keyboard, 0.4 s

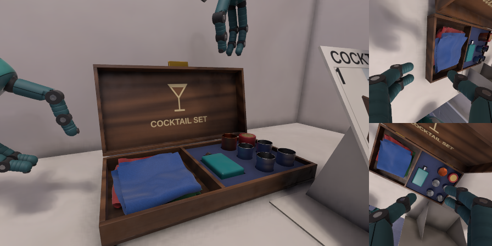R 98 -66 421, 0 100 2, 58 -2 82, 50, tips 0 -34 146, 12 33 146, -12 33 147. L -210 98 254, 53 82 21, 76 -57 32, 59, tips 0 39 145, 12 -38 147, -12 -37 147. Base. Head -14 14. Camera 226, 0 25 97, 100 0 0

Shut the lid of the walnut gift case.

R> a25 r6 w22 i7 q12 l1 x1 L> a8 r5 s8 l1
